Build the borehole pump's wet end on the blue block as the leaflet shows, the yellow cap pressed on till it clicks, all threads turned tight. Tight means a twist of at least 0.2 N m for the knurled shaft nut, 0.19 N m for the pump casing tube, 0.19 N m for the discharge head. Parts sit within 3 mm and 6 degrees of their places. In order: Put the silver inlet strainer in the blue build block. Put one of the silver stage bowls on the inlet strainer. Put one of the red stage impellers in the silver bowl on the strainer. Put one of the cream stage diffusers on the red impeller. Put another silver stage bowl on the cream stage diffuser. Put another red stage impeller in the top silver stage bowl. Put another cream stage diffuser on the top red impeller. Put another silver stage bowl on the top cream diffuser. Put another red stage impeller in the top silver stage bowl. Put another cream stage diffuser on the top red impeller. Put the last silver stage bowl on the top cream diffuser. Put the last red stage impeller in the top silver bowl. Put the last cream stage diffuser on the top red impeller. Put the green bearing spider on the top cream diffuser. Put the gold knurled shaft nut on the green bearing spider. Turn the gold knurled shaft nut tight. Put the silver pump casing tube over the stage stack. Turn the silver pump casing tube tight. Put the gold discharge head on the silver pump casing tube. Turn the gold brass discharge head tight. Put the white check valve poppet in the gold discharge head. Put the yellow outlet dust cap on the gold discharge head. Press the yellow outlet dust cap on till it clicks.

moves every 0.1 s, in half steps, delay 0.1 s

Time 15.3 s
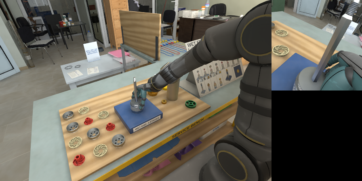C533 R494604376463591479450500587038t513505605i513574605m505538553e553518307

R500494502t500498500i500502500
R500488502t500497500i500503500
R500474502t500495500i500505500m500499503
R500452500m500499506
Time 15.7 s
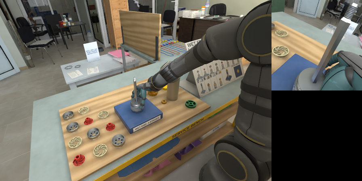C533 R494603376463591479450500587042t512502605i513576605m505538553e554517306

R500422502i500503500m500498506
R500392500m500500505
R502374502m500500504
R502362502m500501503
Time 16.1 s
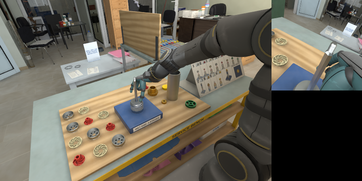C533 R494590376463591479450500586047t512498605i513580605m505536560e556517301

R498360502
R488364500
R456396502
R420434505
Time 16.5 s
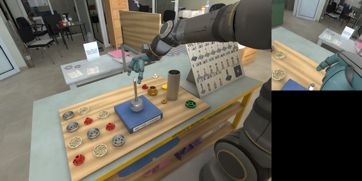C533 R493568376463591479450500587047t512498605i513580605m505537562e559517295

R386480507
R370512507
R366536505
R368550505
